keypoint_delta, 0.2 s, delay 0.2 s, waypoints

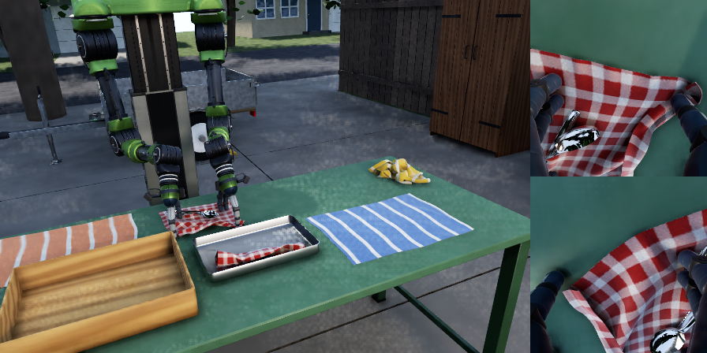R -336 657 1178, 0 100 0, -14 0 99, 118, tips 0 -67 146, 12 68 147, -12 70 147. L -154 657 1240, 0 100 -1, 46 -1 -89, 113, tips 0 65 146, 12 -65 147, -12 -65 147. Base. Camera 673, -2 39 92, 100 5 0

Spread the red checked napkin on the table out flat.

R500503499499501507500499498t500500500i500498501m500498501 L503502495505501491492499515t500511499i500490500m500490500 B500500500
